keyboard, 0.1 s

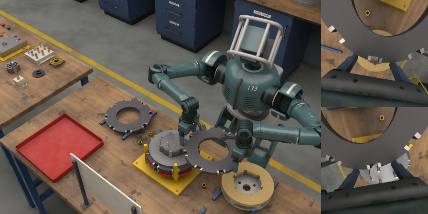R 90 1278 1178, -2 100 4, -59 2 -81, 91. L 312 1279 1018, 3 100 -2, 58 0 81, 91. Base. Camera 1490, -2 68 74, 100 3 0

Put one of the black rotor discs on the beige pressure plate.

R> d20 s12 q1 x1 L> d22 s10 q1 x1
